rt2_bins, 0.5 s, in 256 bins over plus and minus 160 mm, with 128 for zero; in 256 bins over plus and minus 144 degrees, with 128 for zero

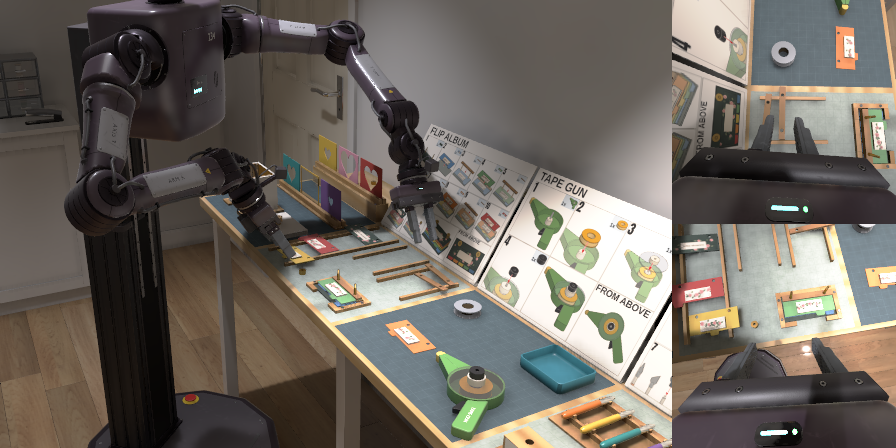R 324 -43 109, 42 29 -86, 64 -77 6, 78. L 611 107 107, 33 -39 -86, -76 -65 0, 28. Camera 899 -1435 771, -29 88 -38, 95 31 0

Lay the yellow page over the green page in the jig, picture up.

0 98 217 117 127 127 131 73 148 144 131 128 128 127 189
